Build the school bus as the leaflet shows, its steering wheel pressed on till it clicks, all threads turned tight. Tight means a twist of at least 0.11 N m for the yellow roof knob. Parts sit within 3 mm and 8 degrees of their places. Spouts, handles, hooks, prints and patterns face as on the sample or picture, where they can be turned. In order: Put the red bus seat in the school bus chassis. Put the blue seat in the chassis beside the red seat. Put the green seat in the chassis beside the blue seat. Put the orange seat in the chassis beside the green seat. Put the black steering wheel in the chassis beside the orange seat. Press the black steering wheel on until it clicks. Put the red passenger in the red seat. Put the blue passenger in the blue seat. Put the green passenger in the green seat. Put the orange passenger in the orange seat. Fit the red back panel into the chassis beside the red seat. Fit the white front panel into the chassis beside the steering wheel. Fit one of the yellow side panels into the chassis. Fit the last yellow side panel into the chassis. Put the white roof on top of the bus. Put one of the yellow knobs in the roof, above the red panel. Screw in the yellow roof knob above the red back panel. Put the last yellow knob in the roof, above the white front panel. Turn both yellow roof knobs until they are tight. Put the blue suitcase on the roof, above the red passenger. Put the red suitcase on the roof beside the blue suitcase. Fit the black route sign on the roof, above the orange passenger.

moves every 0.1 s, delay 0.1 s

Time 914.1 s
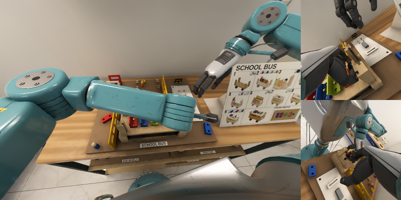C549 R555565319500600499410499455064t515507624i524587625m507587625e624532285 L526590307517598501505500400010t517472606i518437608m506456566e446539289 E484550

L497493502500500501500
L493486504500502502500
L483485509500505504500
L472488515500508507500
L463491521500511509500
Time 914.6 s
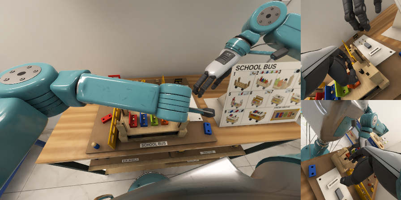C549 R555565319500600499410499455064t515507624i524587625m507587625e624532285 L521585310513599500500500400010t517472606i518437608m506456566e443536290 E484550

L458493524500512511500
L455496524501513511500m500500501
L454498524502513511500t500498499e465489491
L454500524502513511500t500497499i500505498m500500499e465489489
L454501525503513511500i501505498m500500498e467492488
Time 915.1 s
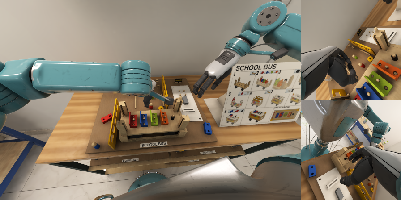C549 R555565319500600499410499456064t515507624i524587625m507587625e624532285 L498582323494600502477500403010t517472606i518437608m506456566e424530287 E484550

L455503525503514511500t500496498i501506497m500500497e470497488
L455505524504514511500i501507497m500499498e472496487
L454506523505513511500e473497486
L454507523505513510500
L454510523505513510500m500500499
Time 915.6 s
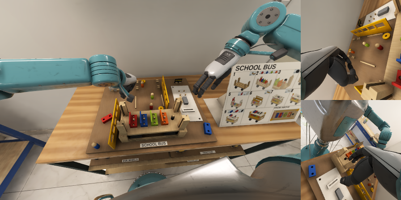C549 R555565319500600499410499455064t515507624i524587625m507587625e624532285 L473584336476596513454500411010t517471606i518437608m506455563e407527280 E484550

L455513523506513510500
L456516523506513509500
L458521521506512508500
L464528517506510507500
L473534513505508505500e492516494
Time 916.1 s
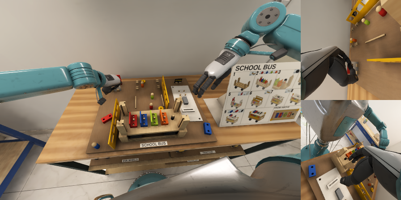C549 R555565319500600499410499456064t515507624i524587625m507587625e624532285 L449593349465589530435500424010t517471606i518437608m506455562e395532273 E484550

L485535508
L494533503501501501500t500498499i501505499
L500527500t500500499i501503499m500500501
L501520499m500501503
L501510500500500500500i501504498
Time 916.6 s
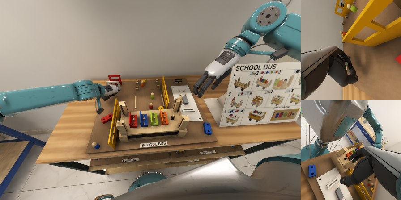C549 R555565319500600499410499455064t515507624i524587625m507587625e624532285 L443609352464587534431500428010t517471606i518437608m506455563e394541271 E484550

L500503500i500504498m500500503
hold
hold
hold
L500502500
L500505500
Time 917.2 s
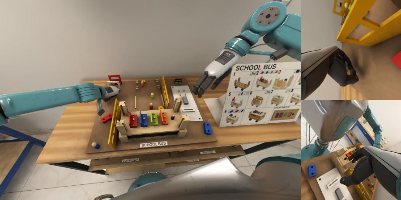C549 R555565319500600499410499455064t515507624i524587625m507587625e624532285 L443611352464587534431500428010t517472606i518437608m506455566e394543271 E484550

L500505500
L500504500
L501503500
L502503499
hold
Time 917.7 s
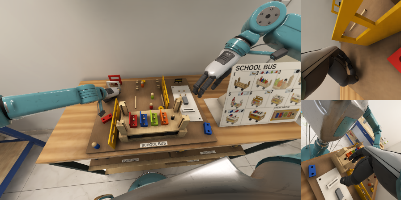C549 R555565319500600499410499455064t515507624i524587625m507587625e624532285 L444613352464587534431500428010t517472606i518437608m506455566e395544272 E484550

hold
hold
Li500502500
Lt500499500i500501500
Lt500501500i500499500
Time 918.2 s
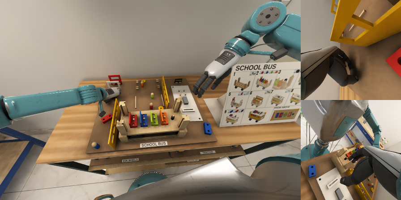C549 R555565319500600499410499455064t515507624i524587625m507587625e624532285 L444614351464587534431500428010t517472606i518437608m506455566e395545272 E484550

Lt500502500i500498499
Lt500503500i500498499
Lt500504501i500497500
Lt499506500i499493500m500501503
Lt499503500m500501505
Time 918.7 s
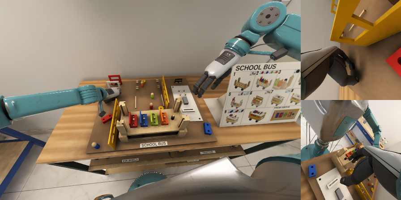C549 R555565319500600499410499455064t515507624i524587625m507587625e624532285 L444614351464587534431500428015t517475607i518434608m506455566e395545272 E484550

Lm500500505
Lm500500504
Lm500500503
hold
hold
hold
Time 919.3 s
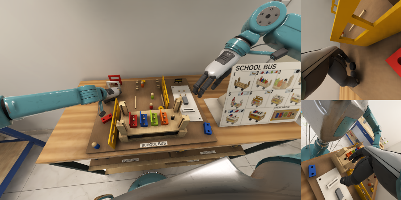C549 R555565319500600499410499455064t515507624i524587625m507587625e624532285 L444614351464587534431500428021t516478607i517428608m506456574e395545272 E484550

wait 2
L500499500
L500498500
L499495500498500498500
L499493500494500494500
L499492500489500489500
L499493500484500484500e500489501
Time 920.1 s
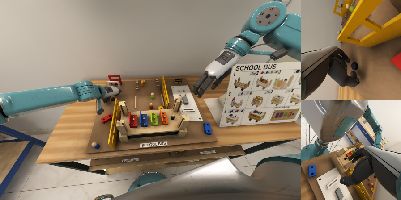C549 R555565319500600499410499455064t515507624i524587625m507587625e624532285 L444612351469591529431499428021t516478607i517428608m506456574e394543272 E484550

L500494500481500480500e501501500
L501495500480499477500e503513501
L501497500480500478500
L501499499483500481500
L502500499488500487500
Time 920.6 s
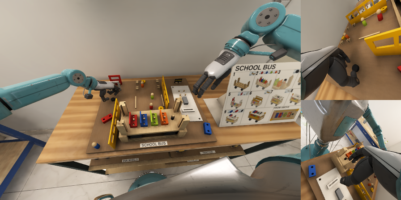C549 R555565319500600499410499456064t515507624i524587625m507587625e624532285 L445610350504600495431499428021t516478607i517428608m506456574e396545272 E484550

L501500499495500494500
hold
L500500500500500500500
hold
hold
hold
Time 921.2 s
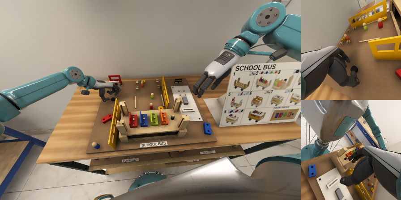C549 R555565319500600499410499455064t515507624i524587625m507587625e624532285 L446610350512599488431500428021t516478607i517428608m506456574e398549274 E484550

L500505500
L500510500
L500512500
L500510500
L500508500
L500506500
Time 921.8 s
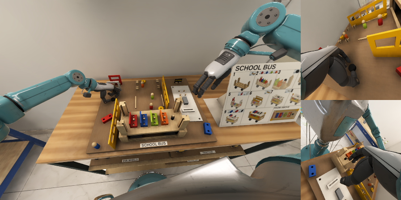C549 R555565319500600499410499455064t515507624i524587625m507587625e624532285 L446614349512599488431500428021t516478607i517428608m506456574e399551274 E484550

hold
L500502500
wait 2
Lt501495500i501505500
hold
Li501505500
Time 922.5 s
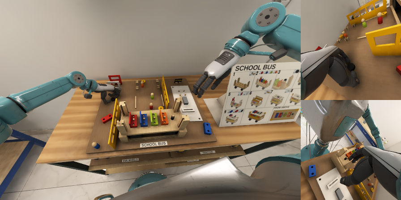C549 R555565319500600499410499455064t515507624i524587625m507587625e624532285 L446615350512599488431500428020t517478606i517429608m506456574e399552274 E484550

Li500505500
Li500505500
Lt500497500i500505500
Lt500496500i500505500
Lt500499500i500501500
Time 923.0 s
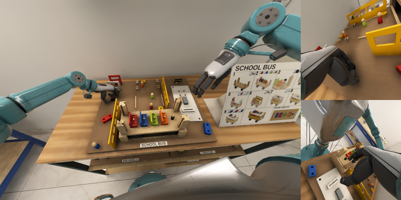C549 R555565319500600499410499455064t515507624i524587625m507587625e624532285 L445615350512599488431500428012t517474607i518438608m506456574e399552274 E484550

Lt500498499i500502499
Lt500496499i501504498m500500497
Lt500495498i501505497
Lm500500497
Lt500495498i501507497m500500497
Li501507498m500500497
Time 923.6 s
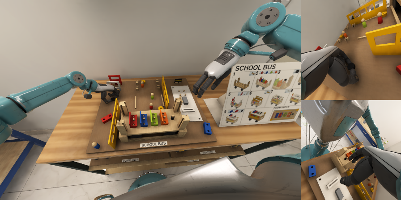C549 R555565319500600499410499455064t515507624i524587625m507587625e624532285 L445615350512599488431500428010t518472606i518437607m506456571e399552274 E484550

Lm500500497
hold
Lm500500497
hold
L500500500t499497498i501506497m500500497
L500498500i501506498m500499497
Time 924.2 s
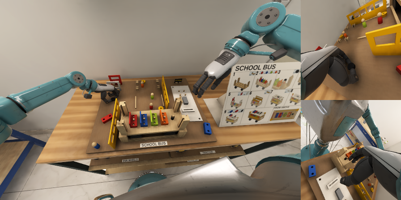C549 R555565319500600499410499455064t515507624i524587625m507587625e624532285 L445615350512599488431500428009t518471606i518437608m506456566e399552274 E484550

L501495500t499498499
L500493500t500500499i501504498m500499500
L500491500i501504498m500500502
L500490500t500500499m500501503
L500490500m500501503
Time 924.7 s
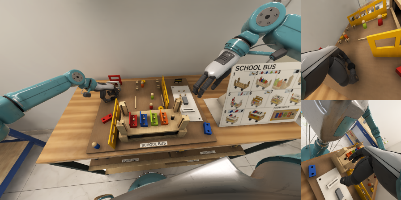C549 R555565319500600499410499455064t515507624i524587625m507587625e624532285 L446613350512599488431500428010t518472606i518437608m506455564e399551274 E484550

L500490500m500501503
L500493500
hold
hold
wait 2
L500491500e498492500
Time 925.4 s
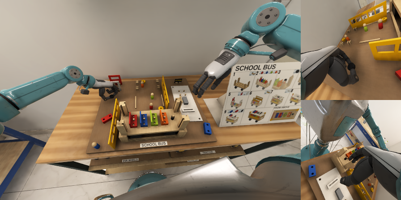C549 R555565319500600499410499455064t515507624i524587625m507587625e624532285 L446609350512599488431500428010t518472606i518437608m506457568e398549273 E484550

L501481499e496487499
L505472498500498499500e494482498
L511466495500497499500
L519462490500494500500
L528462485500492500500
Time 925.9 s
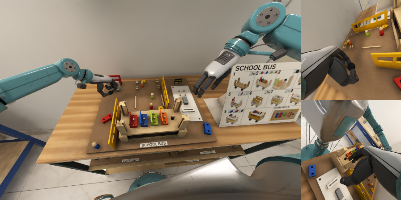C549 R555565319500600499410499455064t515507624i524587625m507587625e624532285 L448598349513598489432501426010t518472606i518437608m506457568e396541273 E484550

L536467481501490500500
L540472479501488500500i500504498
L543477477501487500500e508465502
L546482476500487499500t500498499i501505498m500499499
L547486476500486499500m500499498
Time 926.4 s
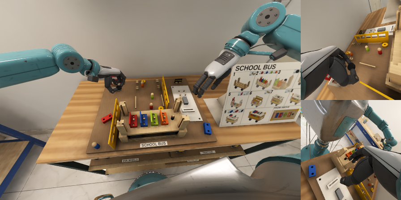C549 R555565319500600499410499455064t515507624i524587625m507587625e624532285 L467581339514599493448502415010t518472606i518437608m506457568e395525271 E484550

L547489476500486500500
L548492476501486500500t499498499m500500498
L548495476501485500500
L548498475501485500500
L548500475501486500500e548490517
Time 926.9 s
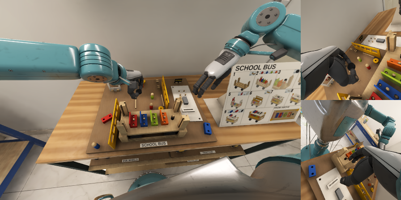C549 R555565319500600499410499455064t515507624i524587625m507587625e624532285 L492576325515599499471503404010t518472607i518437608m506456565e409514278 E484550

L548504475501486500500e556493516
L547507476501486500500e555506516
L545512477501487500500e553525516
L540517480500488500500e549539514
L530521485500491500500e537544510
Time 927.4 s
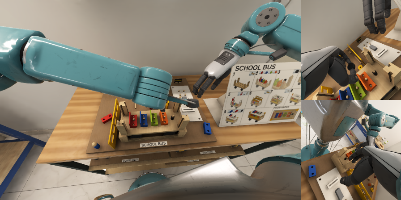C549 R555565319500600499410499455064t515507624i524587625m507587625e624532285 L517579313514599504495505400010t517472607i518437608m506456565e437516287 E484550

L520524490500494500500e526541505
L509523495e513536502
L502518498501499500500t500500499i501504498e503529501
L500511500m500500501e499517501
L500504500500500500500i500504499m500500502
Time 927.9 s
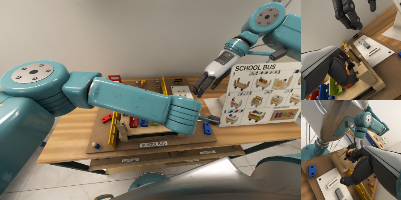C549 R555565319500600499410499455064t515507624i524587625m507587625e624532285 L526590308513599506506505400010t517472606i518437608m506456565e448536290 E484550

Li500504499
Lm500500502
hold
hold
L500501501498500501500e499505500
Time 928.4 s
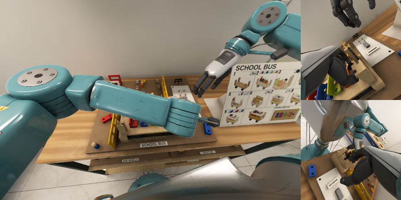C549 R555565319500600499410499455064t515507624i524587625m507587625e624532285 L526590307513599506506505400011t518472606i518438608m506456568e449537289 E484550

L499503500496500501500e500510499
L499505500e499512499
L500505500e500512499
L500505500e500512499
L500504500e500511499
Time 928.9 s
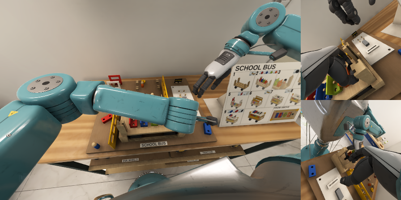C549 R555565319500600499410499456064t515507624i524587625m507587625e624532285 L526593308512599502506502400011t518472606i518438608m506456568e448542289 E484550

L500504500e500510499
L500503500e500510499
L500502500
hold
hold
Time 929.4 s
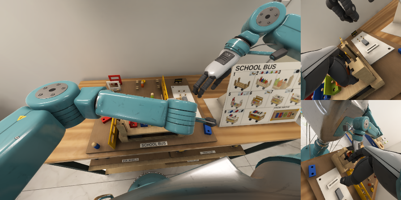C549 R555565319500600499410499455064t515507624i524587625m507587625e624532285 L526594308512599502506502400011t518472606i518438608m506456568e448547289 E484550

hold
hold
L500499500499500497500i501502499
L500498501499500495500t500500501i500501500
L500499501t500501500i500499500
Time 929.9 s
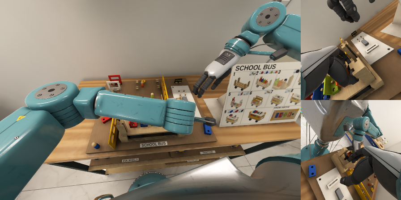C549 R555565319500600499410499455064t515507624i524587625m507587625e624532285 L526594307515599501506501400011t518472606i518437608m506456568e447547289 E484550

Lt500502500i500498500
Lt500503499i500498499
Lt499503500i499497499
L500499500i499498500
L500498500t499500500i499497500m500500503
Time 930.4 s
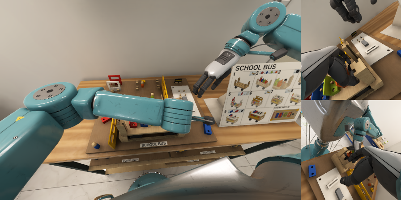C549 R555565319500600499410499455064t515507624i524587625m507587625e624532285 L526594308517599501506500400016t517476606i517434608m506456568e446547289 E484550

L500496500t500498500m500501505
L500494500i500498500
L500494500m500500503
L500495500m500500502
L500497500
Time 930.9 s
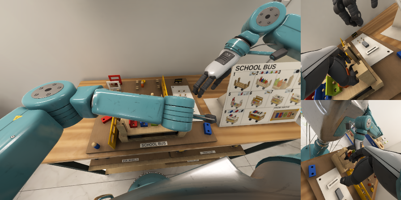C549 R555565319500600499410499455064t515507624i524587625m507587625e624532285 L526591308517599501506500400015t517475606i517431608m506457573e446546289 E484550

hold
hold
L500499500t500497500i500503500
Lt501495500i501505500
L500499500
Li500505500
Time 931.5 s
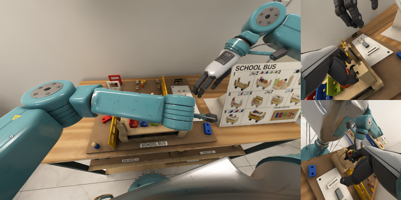C549 R555565319500600499410499455064t515507624i524587625m507587625e624532285 L526590308517599501506500400010t517471607i518435608m506457574e446546289 E484550

Li500505500
Lt500499500i500505500
L500501500t500498500i501505500
Lt500497500i501505500
L500501500t500496500i501505500
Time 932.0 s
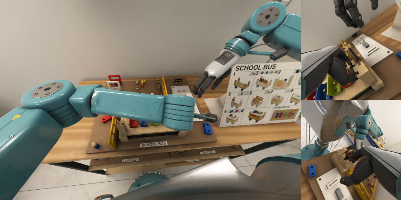C549 R555565319500600499410499455064t515507624i524587625m507587625e624532285 L526590308517599501506500400004t518468607i518442608m506457574e446546289 E484550

L500502500t500496500i501505500
L500504500t500496500i500505500
L500505500
L500507500t500497500
L500509500499500500500
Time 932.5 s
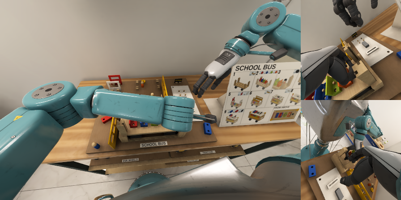C549 R555565319500600499410499455064t515507624i524587625m507587625e624532285 L526591308517599502506501400000t518462606i519449608m506457574e446547289 E484550

L499511500t500498501
L499512500t500498501
L499512500
Lt500498501
L499508501
L499504501
L499500501t500497501
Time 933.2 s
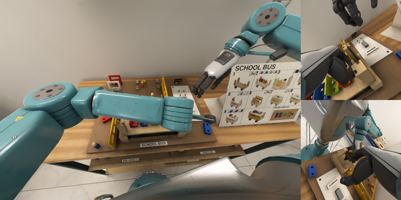C549 R555565319500600499410499455064t515507624i524587625m507587625e624532286 L526592308517598501506500400000t518461605i519449607m506457574e446547289 E484550

L499498500t500497499i501503499
L499498500t502487493i503512492m500500498
Lt503479485i505520484m500500497
Lt504477482i505522481m500500497
Lt504476482m500500497
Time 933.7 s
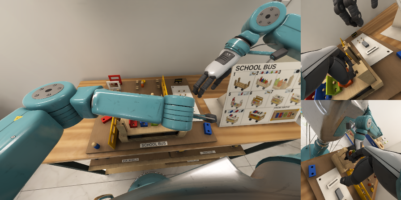C549 R555565319500600499410499455064t515507624i524587625m507587625e624532285 L526591307517599501506500400000t518460606i519450607m507457572e446547289 E484550

Li505520482m500500497
Lt503479485i504517485m500500498
L500499500t501493493i501504494m500500501
Lt499509500i498487500m500499503
Lt499515501i498480501m500499504
Lt499516503m500500502
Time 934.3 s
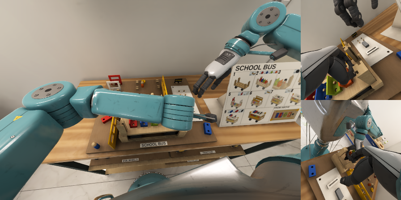C549 R555565319500600499410499455064t515507624i524587625m507587625e624532285 L526591308517599501506500400000t518460604i519448606m507456570e446547289 E484550

Lt500511502m499500502
Lt500505500m500501502
Lm500500502
L500502500t500500499m500500501
L500506500i500501500
